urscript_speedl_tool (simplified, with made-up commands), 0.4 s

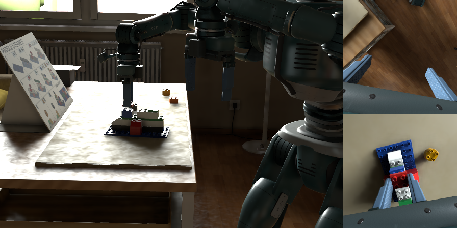R -123 413 1704, 0 100 0, 10 0 99, 31. L 86 266 1225, 0 100 0, 61 0 -79, 110. Base. Camera 520, 1 25 97, 100 -2 0

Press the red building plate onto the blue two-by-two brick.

right: speedl(in_tool([0.000, -0.005, 0.024, 0.01, 0.02, -0.02]), a=5)
right: rq_move(255)
left: speedl(in_tool([0.000, 0.000, 0.000, 0.00, 0.00, 0.00]), a=5)
left: rq_move(0)
set_base([0.000, 0.000, 0.000])
